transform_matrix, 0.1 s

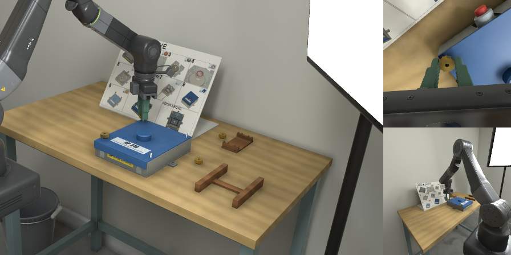R 564 -173 78, 0 -1 -100, -51 -86 1, 25. Base. Camera -645 -1076 716, 79 46 -41, 54 -84 9
matrix: 0.862 -0.506 0.000 0.564 -0.506 -0.862 -0.008 -0.173 0.004 0.007 -1.000 0.078; gripper: 0.025
base: 0.000 0.000 0.000

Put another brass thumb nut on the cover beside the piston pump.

matrix: 0.862 -0.507 0.001 0.564 -0.507 -0.862 -0.008 -0.173 0.005 0.007 -1.000 0.074; gripper: 0.000
